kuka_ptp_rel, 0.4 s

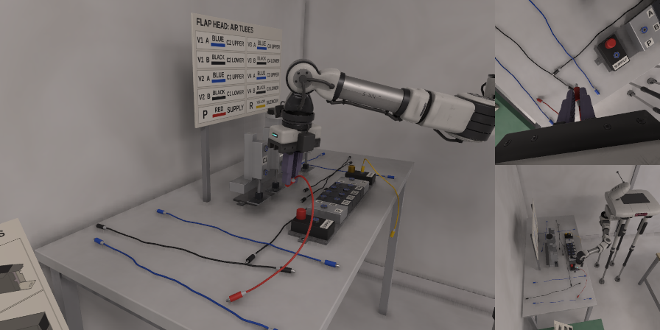R joints -81 93 76 55 91 99 49, 654 525 1052, 10 -4 -99, -40 -92 0, 11. Torso joints 687. Base. Camera 342 1201 1300, 51 -81 -28, -85 -53 1

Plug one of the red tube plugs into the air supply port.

PTP_REL {A1 0.13, A2 0.48, A3 1.77, A4 2.55, A5 0.81, A6 1.54, A7 4.44}
GRIP(0.5)
